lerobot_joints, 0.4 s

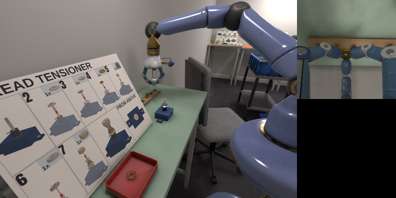R joints 66 56 65 77 -51 78 -44, 527 -287 84, 0 -1 -100, 74 67 -1, 15, tips 0 -17 132, 13 8 132, -13 7 132. Torso joints 507. Base. Camera 438 436 357, 14 -89 -44, -99 -15 -1
{"j1.pos": 65.9, "j2.pos": 56.1, "j3.pos": 65.0, "j4.pos": 76.8, "j5.pos": -50.7, "j6.pos": 77.8, "j7.pos": -43.7, "grip.pos": 11, "thumb_x.pos": 0.0, "thumb_y.pos": -16.7, "thumb_z.pos": 132.1, "index_x.pos": 13.1, "index_y.pos": 7.6, "index_z.pos": 132.1, "middle_x.pos": -13.3, "middle_y.pos": 7.2, "middle_z.pos": 132.4, "t1.pos": 507.2, "forward.pos": 0.0, "left.pos": 0.0, "turn_left.pos": 0.0}

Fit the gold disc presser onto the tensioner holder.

{"j1.pos": 70.7, "j2.pos": 46.4, "j3.pos": 71.1, "j4.pos": 95.0, "j5.pos": -45.8, "j6.pos": 73.3, "j7.pos": -32.6, "grip.pos": 0, "thumb_x.pos": 0.0, "thumb_y.pos": -14.8, "thumb_z.pos": 131.1, "index_x.pos": 9.1, "index_y.pos": 4.5, "index_z.pos": 130.1, "middle_x.pos": -10.3, "middle_y.pos": 5.2, "middle_z.pos": 130.4, "t1.pos": 506.7, "forward.pos": 0.1, "left.pos": -0.2, "turn_left.pos": 0.0}
